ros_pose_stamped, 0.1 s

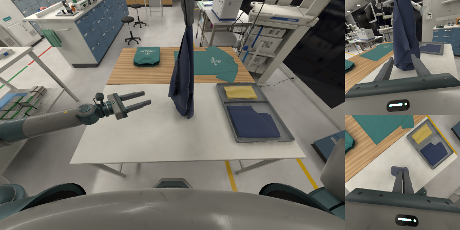R 652 -58 1392, 23 -24 -94, -72 -69 -1, 4. L 549 144 1096, 55 -82 -19, -83 -56 0, 64. Base. Head 0 54. Camera 128 3 1534, 58 0 -82, 0 -100 0
right_pose: {position: {x: 0.6519, y: -0.0582, z: 1.3924}, orientation: {x: 0.906, y: -0.388, z: 0.155, w: 0.064}}
right_gripper: {position: 0.0039}
left_pose: {position: {x: 0.5486, y: 0.1438, z: 1.0960}, orientation: {x: 0.680, y: -0.364, z: 0.563, w: 0.298}}
left_gripper: {position: 0.0639}
base: {forward: 0.0000, left: 0.0000, turn_left: 0.000}
head: {pan: 0.000, tilt: 0.951}

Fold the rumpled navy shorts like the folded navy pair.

right_pose: {position: {x: 0.6565, y: -0.0568, z: 1.3924}, orientation: {x: 0.876, y: -0.454, z: 0.146, w: 0.077}}
right_gripper: {position: 0.0060}
left_pose: {position: {x: 0.5487, y: 0.1284, z: 1.0845}, orientation: {x: 0.681, y: -0.348, z: 0.574, w: 0.293}}
base: {forward: 0.0000, left: -0.0001, turn_left: 0.000}
